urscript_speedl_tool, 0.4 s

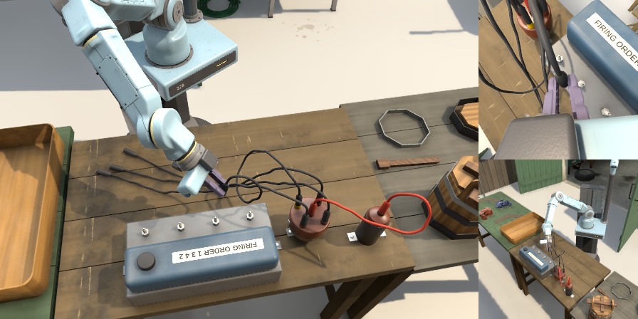R -37 743 453, 66 69 -30, -35 -6 -93, 14. Base. Camera 923, 0 82 58, 100 0 0

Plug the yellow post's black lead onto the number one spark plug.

speedl(in_tool([0.042, -0.012, 0.156, -0.04, 0.41, 0.22]), a=5)
rq_move(255)
set_base([0.000, 0.000, 0.000])
